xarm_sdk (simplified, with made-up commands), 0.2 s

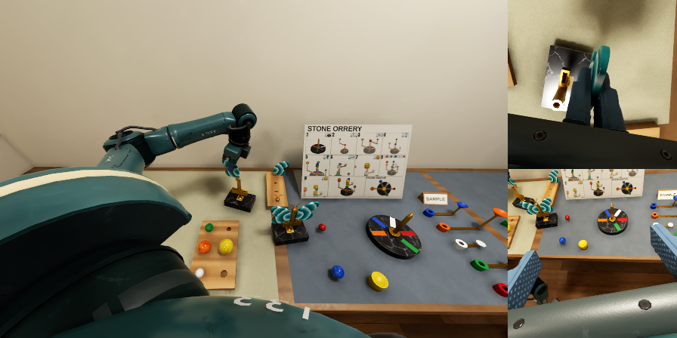R 299 -389 503, 57 65 -51, 77 -63 6, 110. L 427 433 152, -10 25 -96, 93 36 0, 5. Base. Head 39 39. Camera 96 54 544, 60 49 -63, 63 -77 0
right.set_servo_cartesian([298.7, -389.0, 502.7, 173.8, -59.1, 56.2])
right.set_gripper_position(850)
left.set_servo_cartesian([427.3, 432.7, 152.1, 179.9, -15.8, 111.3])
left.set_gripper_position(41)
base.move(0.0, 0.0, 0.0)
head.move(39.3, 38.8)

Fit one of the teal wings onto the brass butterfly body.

right.set_servo_cartesian([298.6, -389.0, 502.7, 173.8, -59.1, 56.2])
left.set_servo_cartesian([423.7, 430.7, 151.7, 179.9, -15.7, 111.1])
left.set_gripper_position(0)
